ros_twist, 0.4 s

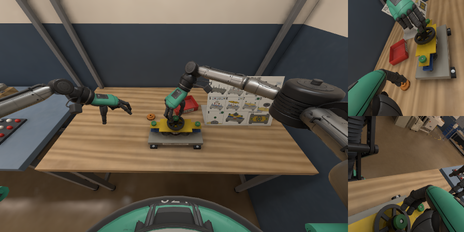R 465 -10 182, 0 -3 -100, -59 81 -2, 35, tips 15 22 124, 24 72 125, 6 72 125, -10 41 61, -22 39 56. L 449 265 195, 0 0 -100, -56 83 0, 96, tips 15 12 123, 24 -105 124, 6 -106 125, -10 -40 66, -22 -39 60. Base. Head 0 47. Camera 91 0 605, 66 0 -75, 0 -100 0

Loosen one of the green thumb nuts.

right_twist: {linear: {x: 0.001, y: -0.001, z: 0.000}, angular: {x: -0.01, y: -0.03, z: -1.81}}
right_gripper: {position: 0.035}
right_thumb: {thumb_x: 0.000, thumb_y: 0.000, thumb_z: 0.000}
right_index: {index_x: 0.000, index_y: 0.000, index_z: 0.000}
right_middle: {middle_x: 0.000, middle_y: 0.000, middle_z: 0.000}
right_ring: {ring_x: 0.000, ring_y: 0.000, ring_z: 0.007}
right_little: {little_x: 0.000, little_y: 0.001, little_z: 0.004}
left_twist: {linear: {x: 0.000, y: 0.000, z: 0.000}, angular: {x: 0.00, y: 0.00, z: 0.00}}
left_gripper: {position: 0.096}
left_thumb: {thumb_x: 0.000, thumb_y: 0.000, thumb_z: 0.000}
left_index: {index_x: 0.000, index_y: 0.000, index_z: 0.000}
left_middle: {middle_x: 0.000, middle_y: 0.000, middle_z: 0.000}
left_ring: {ring_x: 0.000, ring_y: 0.000, ring_z: 0.000}
left_little: {little_x: 0.000, little_y: 0.000, little_z: 0.000}
cmd_vel: {linear: {x: 0.000, y: 0.000}, angular: {z: 0.000}}
head: {pan: 0.00, tilt: 0.00}
